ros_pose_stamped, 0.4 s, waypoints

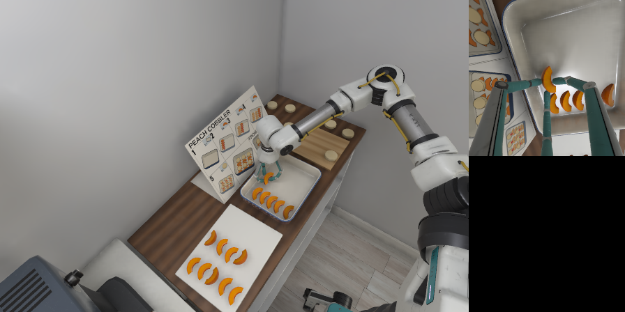R 567 -295 39, 5 -1 -100, -63 77 -4, 25, tips 0 -19 199, 18 10 200, -15 9 199. Base. Camera 301 315 989, 36 -53 -77, -87 -48 -7
pose: {position: {x: 0.5667, y: -0.2949, z: 0.0385}, orientation: {x: -0.337, y: 0.941, z: -0.013, w: 0.022}}
gripper: {position: 0.0249}
thumb: {thumb_x: 0.0000, thumb_y: -0.0187, thumb_z: 0.1990}
index: {index_x: 0.0178, index_y: 0.0104, index_z: 0.1996}
middle: {middle_x: -0.0147, middle_y: 0.0092, middle_z: 0.1986}
base: {forward: 0.0000, left: 0.0000, turn_left: 0.000}

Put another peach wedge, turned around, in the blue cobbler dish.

pose: {position: {x: 0.5668, y: -0.2957, z: 0.0189}, orientation: {x: -0.321, y: 0.947, z: -0.013, w: 0.022}}
gripper: {position: 0.0098}
thumb: {thumb_x: 0.0000, thumb_y: -0.0166, thumb_z: 0.1984}
index: {index_x: 0.0111, index_y: 0.0060, index_z: 0.1976}
middle: {middle_x: -0.0129, middle_y: 0.0095, middle_z: 0.1982}
base: {forward: 0.0000, left: 0.0001, turn_left: 0.000}
